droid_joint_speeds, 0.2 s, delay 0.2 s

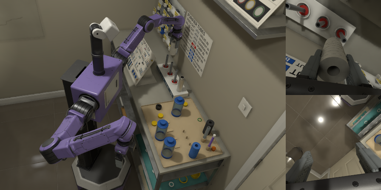R joints 169 78 43 108 0 -156 95, 380 -409 400, 0 0 -100, 0 100 0, 94. L joints 157 37 -52 66 23 -85 22, 340 720 287, 0 0 -100, -84 54 0, 51. Torso joints 824. Base. Camera 583 -925 1366, -19 67 -72, 94 34 7

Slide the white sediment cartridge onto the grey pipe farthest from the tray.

[0.00, 0.00, 0.00, 0.00, 0.00, 0.00, 0.00, 0.00, -0.06, 0.09, 0.01, 0.01, -0.05, 0.14, -0.08, 0.57, 0.000, 0.000, 0.000, 0.00]
